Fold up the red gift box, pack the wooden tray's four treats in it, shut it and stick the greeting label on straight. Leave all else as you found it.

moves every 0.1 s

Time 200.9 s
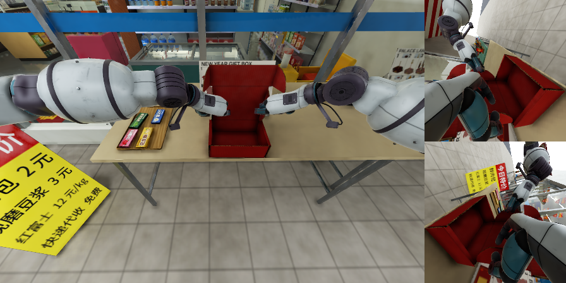C548 R556589368501575566400500500009t524539633i526581635m509555588e659552257 L499589369500575566400500500009t524464633i526422635m509446590e366537302 E500548

R501519505469500500500e480504539 L498519505468499500500t500499500m500500502
R501522507468500500500i500499500e477504541 L498521506468499500500
R503522510468500500500e474505542 L496522508469499500500
R504522511469499499500t500499500 L493523508469499499500i500501500
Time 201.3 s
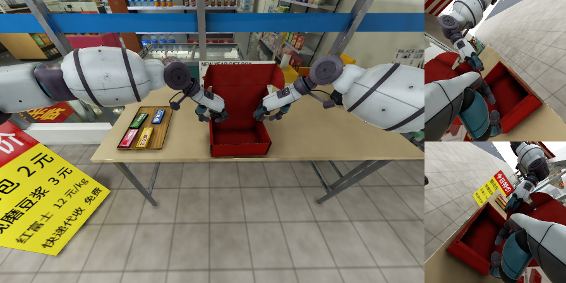C548 R557599369500596526400500500008t524538633i526579635m509554593e650555274 L498598370500596527400500500008t524462633i526422636m509446593e373536308 E500548

R503516507477499499500t500503500i500496500 L494517505477499499500t500497500i500504500
R501508503489500499500t500504500i500495500 L497508502489500500500t500495500i501505500
Rt500504500i500495500 Li501505500
Rt500503500i500495500 Lt500497500i501505500
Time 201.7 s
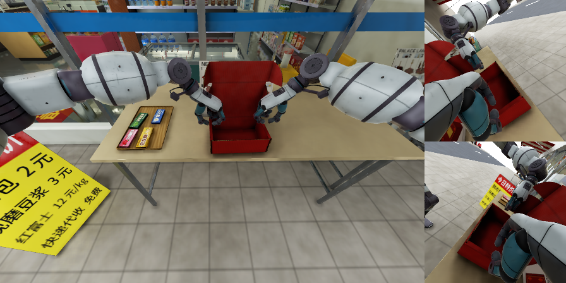C548 R558604370500600500400500499003t524541633i527575635m509554593e644557281 L496604370500600500400500499003t524459633i527426636m509446593e377541310 E500548

Rt500503500i501495500 Lt500497500i500505500
Ri501495500 Lt500497500i500505500
Rt500503500i501495500 Lt500496500i500505500
Rt500504500i500495500 Lt500496500
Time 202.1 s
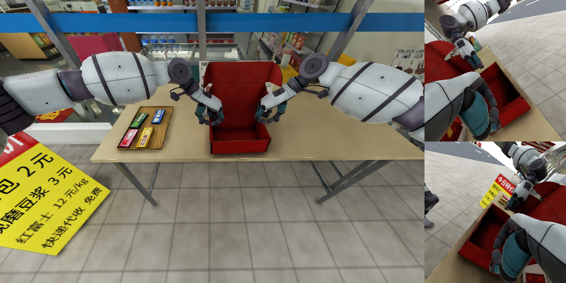C548 R558604370500600500400500499000t524544633i528568636m509554593e644557281 L496604370500600500400500499000t524455633i527433636m509446593e377541310 E500548

Rt500504500 Lt500496500
Rt500504500 Lt500496500i500501500
Rt500504500 Lt500500499i500501499
Rt500500499i500499499 Lt501498498i501504498m500500499
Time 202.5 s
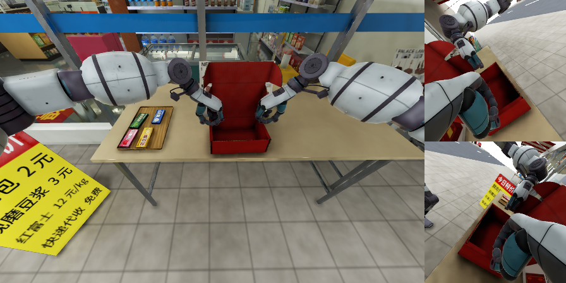C548 R558604370500600501400500499000t524548633i528566636m509554593e644557282 L496604370500600500400500499000t524451634i528434636m509446593e377541311 E500548

Rt501501499i501497499m500500498 Lm500500496
Rm500500496 Lt501496498i501504498
Ri500498499 Lt500498499i500502499m500500496
Rt500502499m500500496 Lm500500496
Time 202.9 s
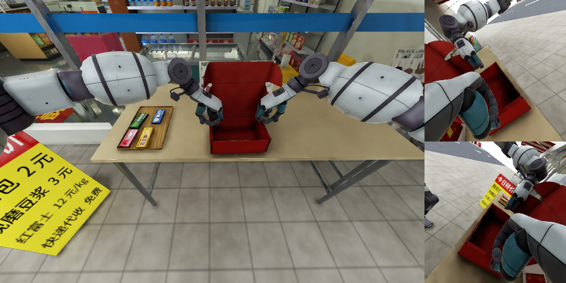C548 R558604370500600501400500499000t524548633i528564636m509554589e644557281 L496604370500600500400500499000t524452633i528436635m509446589e377541311 E500548

Rm500500497
R500501501m500500497 L500501501
hold
Lt500499499i500501499
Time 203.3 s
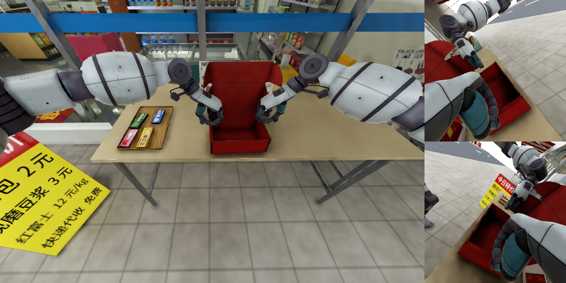C548 R558604370500600500400500499000t524548633i528565635m509554586e644557282 L496604370500600500400500499000t524452633i528435635m509446586e377541311 E500548

hold
hold
R503511496499498500500 L502511494500498500500t500499500
R504521493499497500500 L504521488500496500500
R503523494 L503522490
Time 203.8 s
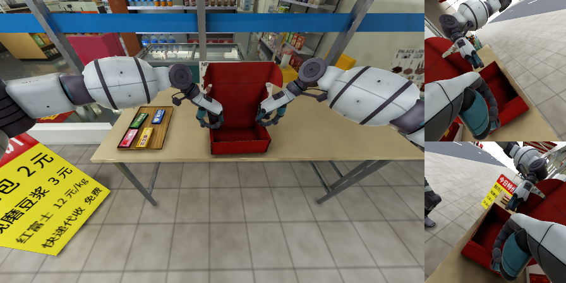C548 R559609369500600500400500496000t524548633i528565635m509554586e644559281 L497609368500600500400500496000t524452633i528435635m509446586e377543310 E500548

R501516498500499500500 L501515497500499499500e499504499
R500512500 L500512500
R500511500 L499510500
R500509500 L499510500
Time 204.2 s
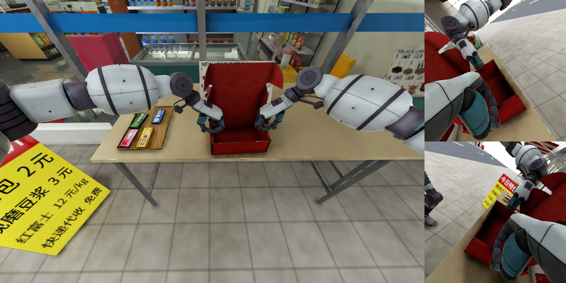C548 R559614368500600500400500496000t524548633i528564635m509554586e644561280 L497613367501600500400501495000t524452633i528436634m509446586e376544310 E500548

R501509500t500501499 L499512500t501493497i501506498
R501510500t501504498i501497499e501500499 L499512500t502487494i502512495m500500499
Rt502511495i502491496 L499512500t503484492i503515493m500500497
Rt503516493i503486493m500501498 Lm500500496
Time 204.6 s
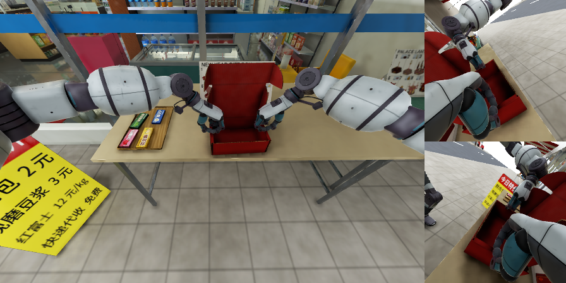C548 R559615369500600500400500496000t524549632i529563633m509554586e644560281 L498614368501600500400501495000t524451631i529437633m509446584e377545311 E500548

Rt503516493i502486493m500500496 Lm500500496
Lm500499497
R501510502m500500496 Lm500499498
R501513502m500501497 L499513500m500499498
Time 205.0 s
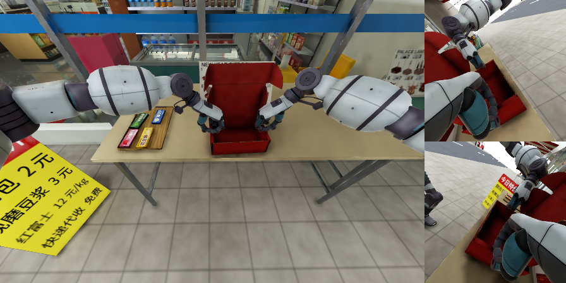C548 R559614369500600500400500496000t523549632i528563633m509554582e644561281 L498614368501600500400501495000t524451631i528437633m509445580e377545311 E500548

R501514502
Rm500501499
R501514502 L499514501
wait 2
R501512502 L499499500
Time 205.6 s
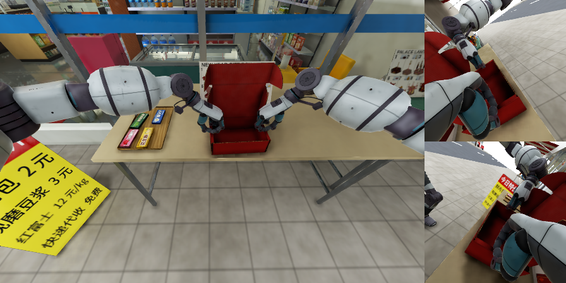C548 R559615369500600500400500496000t523549631i528563633m509556579e644561282 L498614368501600500400501495000t524451631i528437633m509444579e377546311 E500548

R501511502 L497483499501500501500t503485493i503513493e494487497
R501510502 L493467494506500501500t502492495i501505496m500501503e484476490
L487459486511500501500t501505500i499490500m500500507e476472483
L480460482514500501500t501515501i498485501m500503510e468475475
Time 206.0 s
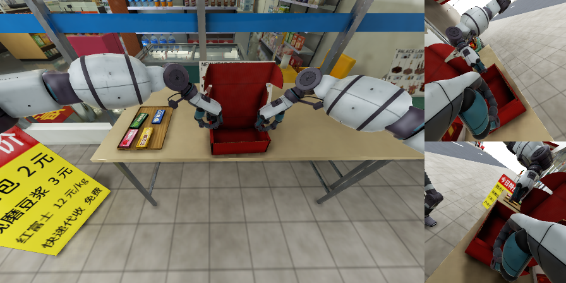C548 R559614368500600500400500495000t523549632i528563633m509556579e644560281 L494602364500600509400500495000t524451632i528435633m509445582e371537307 E500548

L474464483514500501500i498484502m500501507e465480470
L468470486514500501500t500511501i498488501m499500507e463484465
L463476489514500501500t500505500e464488462
L459480491513501501500m500499503e464495459
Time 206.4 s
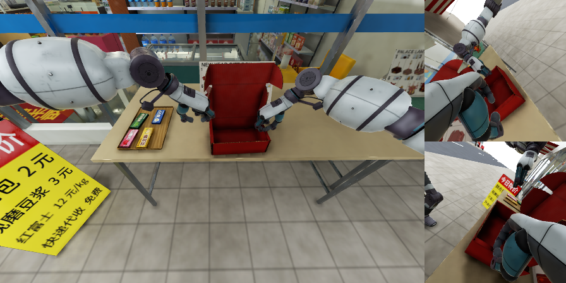C548 R559615369500600500400500495000t523549632i528563633m509556579e644561281 L483589359499596528400500495013t524466633i526418635m508446591e355530292 E500548

L461483492512501501500i500499500e467497459
L475490497508500500500
L492497501
hold
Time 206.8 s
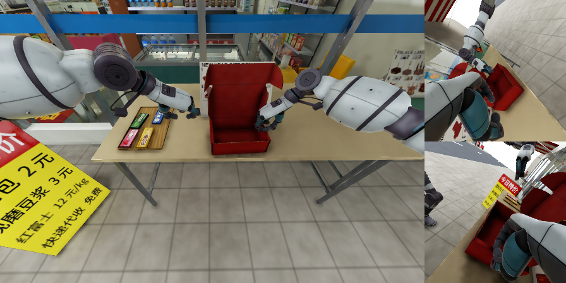C548 R560615369500600500400500496000t523549632i528563633m509556579e644561281 L469582356499590543400501495016t524467633i526417635m509445593e346530280 E500548

hold
hold
hold
L500502502
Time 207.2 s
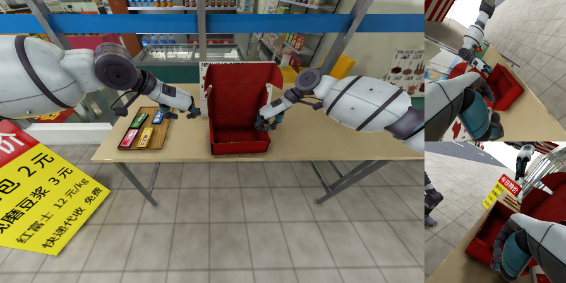C548 R559615369500600500400500495000t523549632i528563633m509556579e644561281 L470582356499590543400501495016t524467633i526417635m509445593e346530281 E500548

L500503503
hold
L501502503
hold
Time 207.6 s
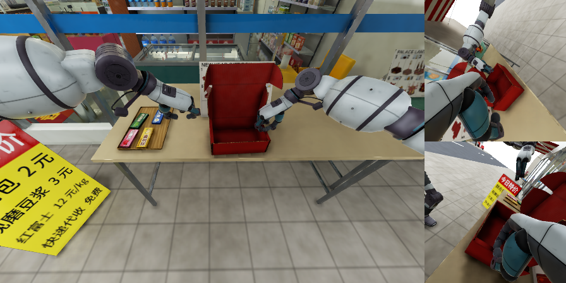C548 R559615369500600500400500495000t523549632i528563633m509556579e644561281 L470583357499591542400501495016t524467633i526417635m509445593e346530281 E500548

hold
Lt500501501i500498502m500500501
Lt500506508i499490511m499499512
Lt501520518i500474519m498490535
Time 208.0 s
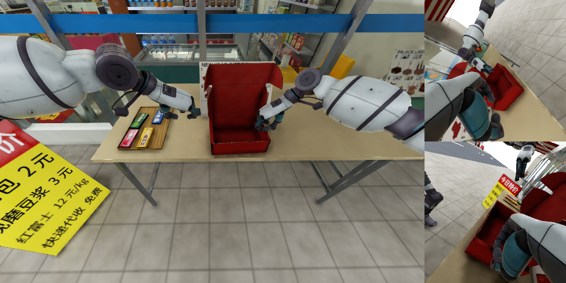C548 R559615369500600500400500495000t523549632i528563633m509556579e644561281 L470583357499591542400501495020t524469636i525413640m508446596e346530281 E500548

Lt500532519i502466516m497457555
Lt498537510i505471507m498430546
Lt498526501i505481499m499439522
Lt498513498
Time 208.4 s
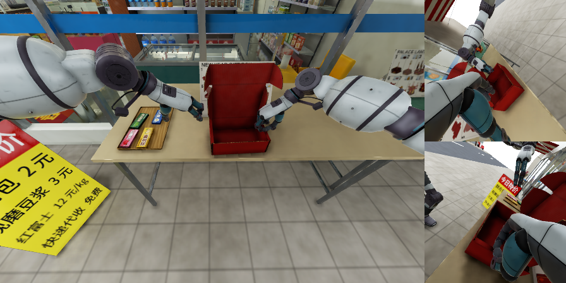C548 R559615369500600500400500495000t523549632i528563633m509556579e644561281 L470583357499591542400501495111t523509653i529374655m505382655e346530281 E500548

Rt504514492i503488492 Lt498505499m500488499
Rt503514492i503489493
Ri503488493 L497502506505500501500
R501510502500500500500 L492505514515499502500
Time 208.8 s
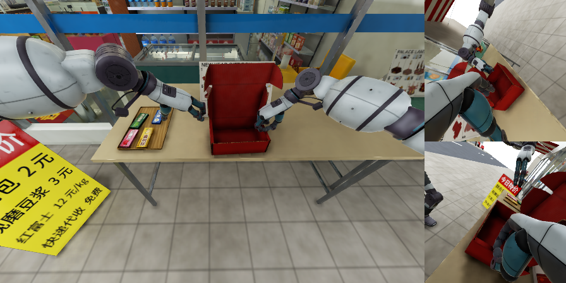C548 R559615369500600500400500495000t523549631i528563633m509556579e644561281 L469583357498589545400500495119t521514652i530370653m505370654e346530280 E500548

L490507521523499502500
Rt504515493 L492507524527500502500
L499506525527500502500
Rt504516493i503487493 L508506523526500502500
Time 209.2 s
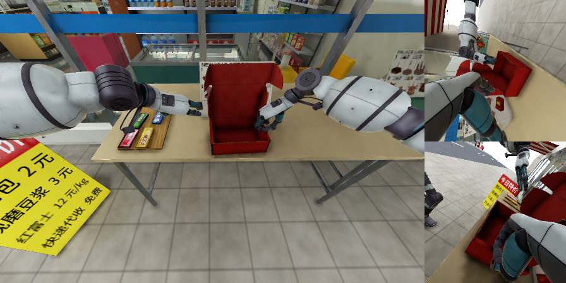C548 R559615369500600499400500495000t523549631i528563633m509556579e644561281 L466584368495568574400499494119t521514652i530370653m505370654e343537277 E500548

L515506520523500501500
L521504513514500501500e511520515
L524502506
L526500504
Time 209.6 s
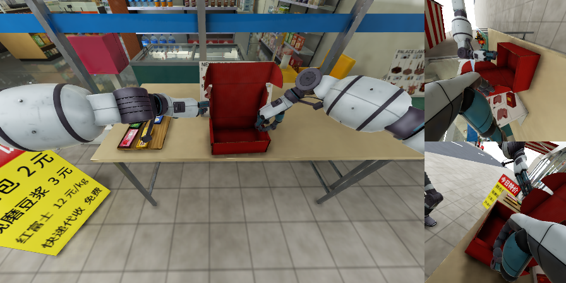C548 R559614369500600499400500495000t523549631i528563633m509556579e644561281 L474584373494551586400499494119t521514652i530370653m505370654e347545282 E500548

L525501505
L525502505
L517502503
L493502499
